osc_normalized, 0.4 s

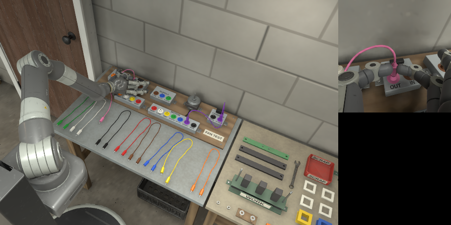R 824 125 82, 91 -24 -33, -25 -97 0, 5, tips 0 -16 159, 30 95 176, 0 13 161, -30 95 176. Base. Camera -219 -559 1289, 59 25 -77, 46 -89 6

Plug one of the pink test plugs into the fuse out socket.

[0.001, -0.001, -0.045, 0.000, 0.000, 0.000, 1.00, 0.000, 0.000, 0.000, 0.000, 0.000, 0.000, 0.000, 0.000, 0.000, 0.000, 0.000, 0.000, 0.000, 0.000, 0.000]
